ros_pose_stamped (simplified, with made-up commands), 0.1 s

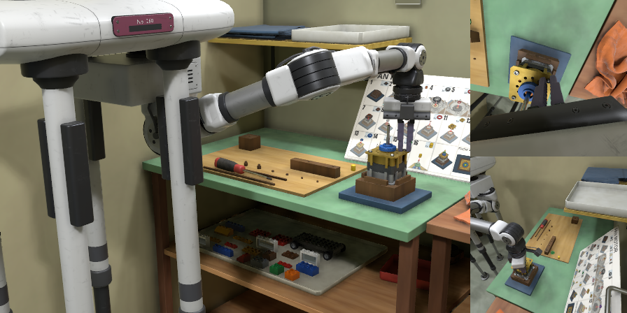R 693 -360 918, 0 0 -100, 44 -90 0, 8. Base. Camera -696 -983 1309, 73 62 -27, 64 -77 -2
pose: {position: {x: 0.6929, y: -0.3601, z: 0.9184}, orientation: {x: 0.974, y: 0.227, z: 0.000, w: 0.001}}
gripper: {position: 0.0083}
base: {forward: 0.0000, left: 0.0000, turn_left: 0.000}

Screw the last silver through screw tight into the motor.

pose: {position: {x: 0.6939, y: -0.3601, z: 0.9184}, orientation: {x: 0.884, y: 0.468, z: 0.000, w: 0.001}}
gripper: {position: 0.0233}
base: {forward: -0.0001, left: -0.0002, turn_left: 0.000}
